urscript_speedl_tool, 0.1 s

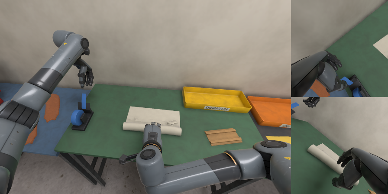R 19 534 286, 5 94 33, 12 -33 94, 45, tips 16 16 123, 26 78 124, 6 78 125, -15 78 121. L -313 430 533, -4 85 -53, -9 -53 -84, 44, tips 16 -17 124, 26 -77 125, 6 -77 125, -15 -77 121. Base. Camera 606, 0 70 71, 100 0 0

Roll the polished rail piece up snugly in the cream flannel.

speedl(in_tool([0.006, 0.000, 0.008, 0.00, 0.00, 0.00]), a=5) # right
rq_move(91) # right
set_thumb([0.000, 0.000, 0.000]) # right
set_index([0.000, 0.000, 0.000]) # right
set_middle([0.000, 0.000, 0.000]) # right
set_ring([0.000, 0.000, 0.000]) # right
speedl(in_tool([-0.026, -0.011, -0.002, -0.05, 0.01, 0.00]), a=5) # left
rq_move(91) # left
set_thumb([0.000, 0.000, 0.000]) # left
set_index([0.000, 0.000, 0.000]) # left
set_middle([0.000, 0.000, 0.000]) # left
set_ring([0.000, 0.000, 0.000]) # left
set_base([0.000, 0.000, 0.00])
